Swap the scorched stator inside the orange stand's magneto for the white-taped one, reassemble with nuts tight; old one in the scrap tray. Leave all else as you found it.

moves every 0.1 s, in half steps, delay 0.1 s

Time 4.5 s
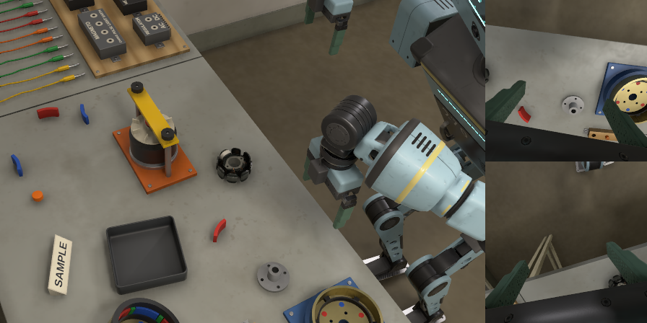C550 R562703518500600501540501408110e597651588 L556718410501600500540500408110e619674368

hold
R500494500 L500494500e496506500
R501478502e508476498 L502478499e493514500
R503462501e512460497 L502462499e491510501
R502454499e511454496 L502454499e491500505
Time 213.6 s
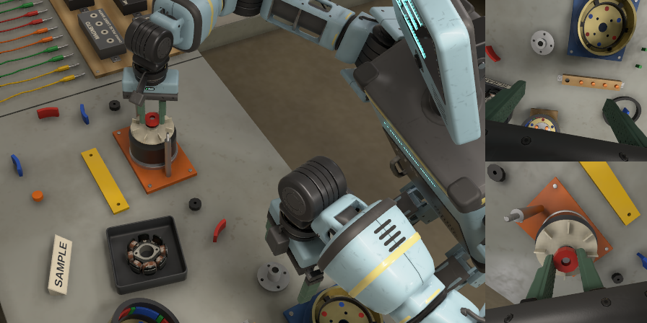C550 R468727467500600499401500514030e516680527 L534706366500600500540500408110e589665313

R500498500502530499500e501492497
R500500500500512500500
hold
hold
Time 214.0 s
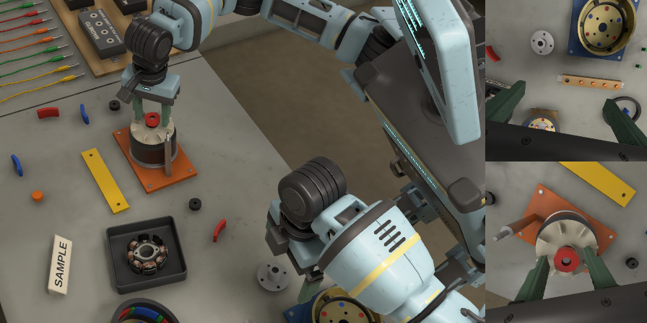C550 R468727467500600500404500528049e516679526 L534706366500600500540500408110e589665313

hold
R500500500500452500500
R500500500500404500500
R500500500500388500500e500502500
R500500500502388499500 Le499506498
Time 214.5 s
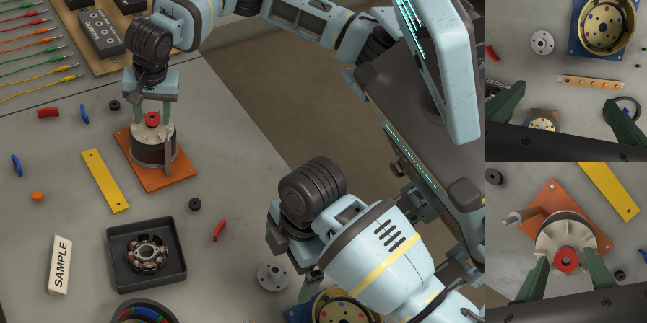C550 R468727467500600500402500483049e516679526 L534706366500600500540500408110e589665313

R500500500502386499500
R502502499500386500500
R500500500500386500500e499502503
R500498500500386500500
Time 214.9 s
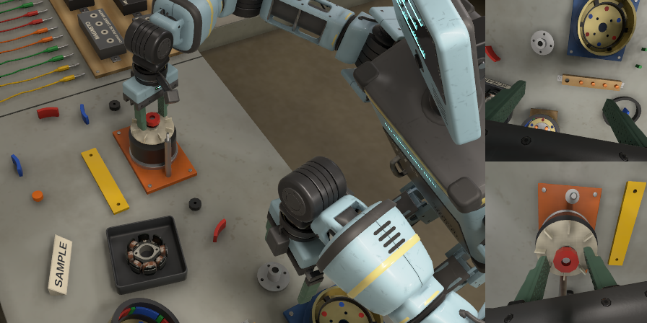C550 R469727467500600500448500414049e516680527 L534706366500600500540500408110e588665313

R500500500502386499500
R500502500502386499500e499500498
R499500498500386500500
R500498500500386500500
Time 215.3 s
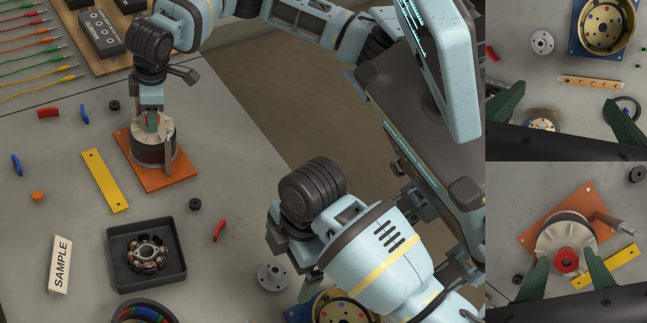C550 R468727467500600500531500405049e516680526 L534705366500600500540500408110e588665313

R501502502502386499500e497500499
R500500500502388499500
R499498498500386500500
R500498500500386500500e498498501
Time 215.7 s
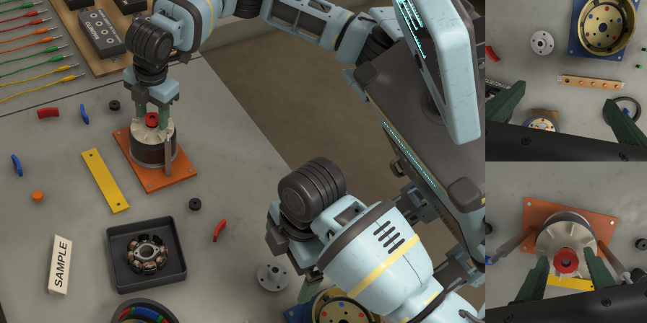C550 R468727467500600500596500471049e516681526 L534705366500600500540500408110e588666313

R501502502502386499500
R500500500502386499500
R499500498500386500500
R500500500500386500500e501500502
